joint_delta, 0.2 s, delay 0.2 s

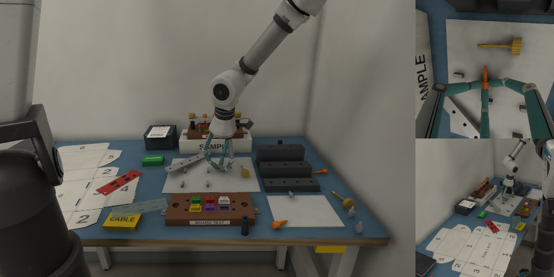R joints 58 101 -110 115 -123 31 86, 230 -484 17, 22 -2 -98, -57 81 -15, 9, tips 0 -12 199, 13 7 198, -5 3 197. Torso joints 527. Base. Camera -373 -130 435, 81 -42 -41, -48 -88 -4

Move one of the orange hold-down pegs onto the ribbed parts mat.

R499497498496499496501491t501508497i488490496m505498498 B500500500
